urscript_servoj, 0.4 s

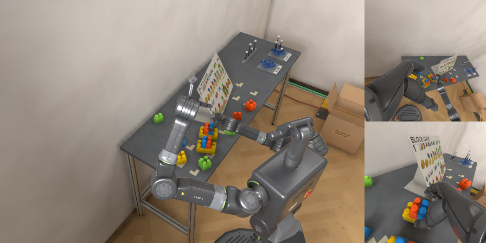R joints 36 19 -37 96 -6 -84 95, 594 -167 114, 45 23 -86, 62 -78 11, 81, tips 15 -1 124, 21 95 125, 4 95 125, -13 95 122, -27 94 108. L joints 110 46 -40 96 101 -103 101, 374 163 637, 0 -82 -58, -93 -21 30, 96, tips 15 12 123, 21 -106 124, 4 -106 125, -13 -107 122, -28 -104 102. Torso joints 379. Base. Camera -334 830 1540, 53 -44 -72, -64 -77 0
servoj([0.6252, 0.3312, -0.6544, 1.6715, -0.1117, -1.4651, 1.6506]) # right
rq_move(41) # right
set_thumb([0.015, -0.001, 0.124]) # right
set_index([0.021, 0.095, 0.125]) # right
set_middle([0.004, 0.095, 0.125]) # right
set_ring([-0.013, 0.095, 0.122]) # right
set_little([-0.027, 0.094, 0.108]) # right
servoj([1.9271, 0.7978, -0.6922, 1.6722, 1.7660, -1.7993, 1.7552]) # left
rq_move(0) # left
set_thumb([0.015, 0.012, 0.123]) # left
set_index([0.021, -0.106, 0.124]) # left
set_middle([0.004, -0.106, 0.125]) # left
set_ring([-0.013, -0.107, 0.122]) # left
set_little([-0.028, -0.104, 0.102]) # left
set_torso([0.379])
set_base([0.000, 0.000, 0.0000])

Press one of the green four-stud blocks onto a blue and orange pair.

servoj([0.6632, 0.3503, -0.6435, 1.8994, 0.0228, -1.6049, 1.5406]) # right
rq_move(40) # right
set_ring([-0.013, 0.094, 0.121]) # right
set_little([-0.028, 0.095, 0.107]) # right
servoj([1.9263, 0.7988, -0.6919, 1.6733, 1.7661, -1.7989, 1.7554]) # left
set_base([0.000, 0.000, -0.0002])
